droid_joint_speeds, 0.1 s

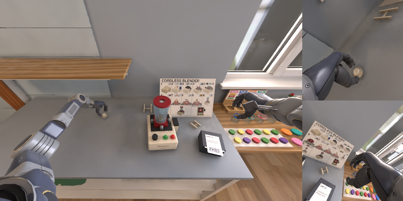R joints 88 98 -73 120 66 -58 50, 483 -322 332, 33 -2 -94, 94 -10 33, 38, tips 15 20 124, 24 74 126, 6 74 125, -10 40 66, -22 39 60. L joints 47 68 -69 34 84 -52 -39, 655 444 53, 0 0 -100, -97 25 0, 37, tips 15 -22 124, 23 -73 125, 6 -73 125, -10 -40 66, -21 -39 60. Torso joints 604. Base. Head 6 39. Camera 118 10 656, 77 9 -64, 11 -99 0

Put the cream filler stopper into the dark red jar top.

[0.01, 0.00, 0.01, 0.01, 0.00, 0.00, 0.00, 0.60, 0.000, 0.000, 0.000, 0.000, 0.000, 0.000, 0.000, 0.000, 0.000, 0.000, 0.000, 0.000, 0.000, 0.000, 0.000, -0.11, -0.09, 0.10, -0.27, 0.05, 0.10, -0.25, 0.69, 0.000, -0.069, -0.011, -0.010, 0.045, 0.000, 0.000, 0.041, -0.012, 0.000, -0.010, -0.011, 0.000, 0.000, 0.000, 0.000, 0.000, 0.000, 0.00, 0.00, 0.00]
